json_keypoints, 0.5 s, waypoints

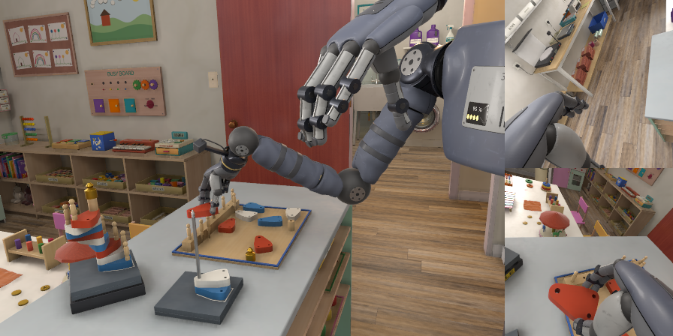R 564 -450 167, 26 3 -97, 12 -99 1, 44, tips 15 18 124, 25 76 125, 7 76 125, -10 41 57, -22 41 52. L 520 178 466, 0 0 -100, -100 0 0, 96, tips 15 12 123, 21 -106 124, 4 -106 125, -13 -107 122, -28 -104 102. Base. Camera 760 546 541, -30 -92 -26, -95 32 -5
{"right": {"points": [532.6, -453.6, 283.2, 560.1, -418.9, 167.2, 567.6, -482.0, 167.6], "thumb": [14.8, 17.9, 124.2], "index": [24.7, 76.4, 125.3], "middle": [7.2, 76.4, 124.9], "ring": [-9.8, 41.2, 57.4], "little": [-21.7, 41.1, 52.4]}, "left": {"points": [519.7, 178.4, 585.6, 461.6, 178.3, 465.7, 577.6, 178.4, 465.5], "thumb": [15.1, 12.0, 123.1], "index": [21.1, -105.7, 124.2], "middle": [4.0, -106.2, 125.3], "ring": [-12.5, -106.9, 121.5], "little": [-28.1, -104.4, 102.2]}, "base": [0.0, 0.0, 0.000]}

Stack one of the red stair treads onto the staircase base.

{"right": {"points": [554.7, -407.2, 367.5, 571.0, -370.7, 251.8, 594.0, -413.6, 251.7], "thumb": [20.7, 60.9, 108.2], "index": [21.0, 51.4, 119.3], "middle": [6.0, 55.3, 117.8], "ring": [-10.7, 43.6, 55.5], "little": [-21.6, 41.7, 51.0]}, "left": {"points": [519.5, 178.5, 585.5, 461.4, 178.4, 465.5, 577.4, 178.5, 465.5]}}
